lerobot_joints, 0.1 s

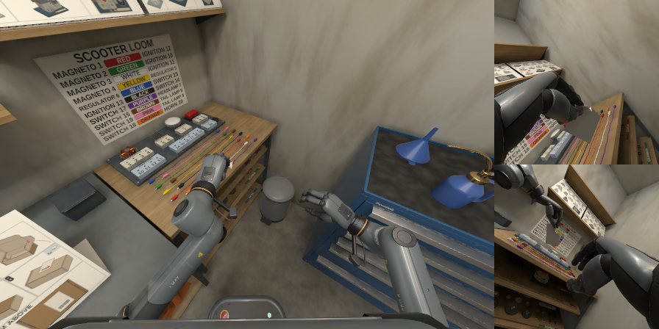R joints -32 18 13 131 102 -53 -73, 418 -209 914, 55 55 -63, 45 45 77, 30, tips 17 24 124, 26 70 125, 6 70 125, -13 40 67. L joints -9 20 -38 129 -45 -40 52, 513 70 1014, 73 -13 -67, -66 11 -74, 0, tips 17 -42 122, 24 -52 124, 6 -50 123, -14 -43 57. Torso joints 670. Base. Head -1 47. Camera 130 -1 1425, 69 -1 -73, -1 -100 0
{"right_j1.pos": -31.7, "right_j2.pos": 17.7, "right_j3.pos": 13.3, "right_j4.pos": 131.0, "right_j5.pos": 102.2, "right_j6.pos": -53.4, "right_j7.pos": -72.7, "right_grip.pos": 31, "right_thumb_x.pos": 16.5, "right_thumb_y.pos": 23.8, "right_thumb_z.pos": 123.8, "right_index_x.pos": 25.6, "right_index_y.pos": 70.4, "right_index_z.pos": 124.8, "right_middle_x.pos": 5.6, "right_middle_y.pos": 69.6, "right_middle_z.pos": 124.6, "right_ring_x.pos": -13.1, "right_ring_y.pos": 40.1, "right_ring_z.pos": 66.5, "left_j1.pos": -8.8, "left_j2.pos": 20.3, "left_j3.pos": -37.9, "left_j4.pos": 128.9, "left_j5.pos": -44.7, "left_j6.pos": -40.2, "left_j7.pos": 52.3, "left_grip.pos": 0, "left_thumb_x.pos": 16.9, "left_thumb_y.pos": -42.2, "left_thumb_z.pos": 122.2, "left_index_x.pos": 24.0, "left_index_y.pos": -52.2, "left_index_z.pos": 123.9, "left_middle_x.pos": 5.6, "left_middle_y.pos": -50.5, "left_middle_z.pos": 122.9, "left_ring_x.pos": -13.6, "left_ring_y.pos": -43.1, "left_ring_z.pos": 56.7, "t1.pos": 669.6, "forward.pos": 0.0, "left.pos": 0.0, "turn_left.pos": 0.0, "pan.pos": -0.5, "tilt.pos": 46.7}

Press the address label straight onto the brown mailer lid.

{"right_j1.pos": -31.8, "right_j2.pos": 17.6, "right_j3.pos": 13.5, "right_j4.pos": 131.0, "right_j5.pos": 102.4, "right_j6.pos": -53.5, "right_j7.pos": -72.8, "right_grip.pos": 31, "right_thumb_x.pos": 16.4, "right_thumb_y.pos": 23.9, "right_thumb_z.pos": 123.8, "right_index_x.pos": 25.7, "right_index_y.pos": 70.3, "right_index_z.pos": 124.8, "right_middle_x.pos": 5.6, "right_middle_y.pos": 70.0, "right_middle_z.pos": 124.8, "right_ring_x.pos": -13.2, "right_ring_y.pos": 39.9, "right_ring_z.pos": 65.8, "left_j1.pos": -8.8, "left_j2.pos": 20.7, "left_j3.pos": -37.8, "left_j4.pos": 129.2, "left_j5.pos": -44.1, "left_j6.pos": -39.9, "left_j7.pos": 52.1, "left_grip.pos": 0, "left_thumb_x.pos": 18.9, "left_thumb_y.pos": -52.4, "left_thumb_z.pos": 118.2, "left_index_x.pos": 23.0, "left_index_y.pos": -43.6, "left_index_z.pos": 120.1, "left_middle_x.pos": 5.6, "left_middle_y.pos": -47.6, "left_middle_z.pos": 121.6, "left_ring_x.pos": -13.3, "left_ring_y.pos": -42.3, "left_ring_z.pos": 57.5, "t1.pos": 669.6, "forward.pos": -8.4, "left.pos": 0.5, "turn_left.pos": -7.0, "pan.pos": -0.6, "tilt.pos": 46.7}
